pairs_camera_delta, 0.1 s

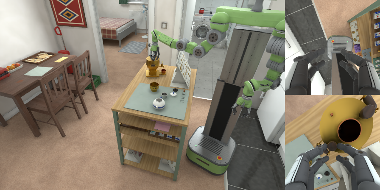R 126 -381 1745, 1 81 58, 71 -42 57, 23, tips 19 -19 147, 18 20 147, -18 17 146, -18 -17 146. L 730 142 1252, 2 81 58, -78 -35 51, 40, tips 18 28 146, 18 -28 146, -18 -28 146, -18 28 146. Base. Camera 1794, -2 -81 -58

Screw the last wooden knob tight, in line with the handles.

R: position x=+0 y=+1 z=+0 rotation rx=+0.1 ry=+4.5 rz=+3.1 grip=-16 thumb thumb_x=+0 thumb_y=+3 thumb_z=-2 index index_x=+0 index_y=-5 index_z=-2 middle middle_x=+0 middle_y=-3 middle_z=-1 ring ring_x=+0 ring_y=+2 ring_z=-1 | L: position x=+0 y=+0 z=+0 grip=-1 thumb thumb_x=+0 thumb_y=+0 thumb_z=+0 index index_x=+0 index_y=+0 index_z=+0 middle middle_x=+0 middle_y=+0 middle_z=+0 ring ring_x=+0 ring_y=+0 ring_z=+0 | base forward=+0 left=+0 turn_left=+0.0
